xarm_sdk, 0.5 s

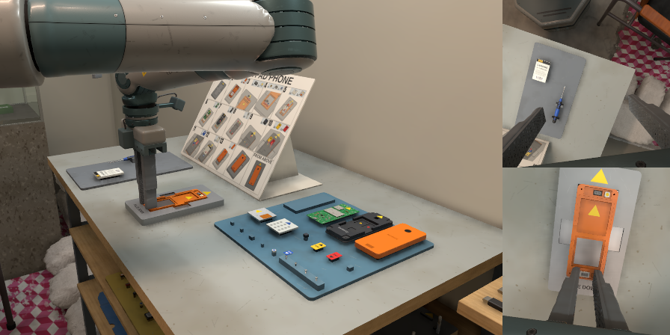R 451 -200 32, 0 0 -100, -45 -89 0, 21. L 612 167 258, 0 0 -100, 0 100 0, 128. Base. Camera -183 -810 402, 82 47 -33, 50 -87 0
right.set_servo_cartesian([450.5, -199.7, 31.7, 180.0, 0.0, -26.8])
right.set_gripper_position(137)
left.set_servo_cartesian([612.1, 167.2, 258.4, 180.0, -0.1, -179.9])
left.set_gripper_position(850)
base.move(0.0, 0.0, 0.0)

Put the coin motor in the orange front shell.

right.set_servo_cartesian([455.5, -198.9, 48.5, 180.0, -0.1, -26.8])
left.set_servo_cartesian([611.9, 167.1, 258.7, 180.0, 0.0, -179.9])
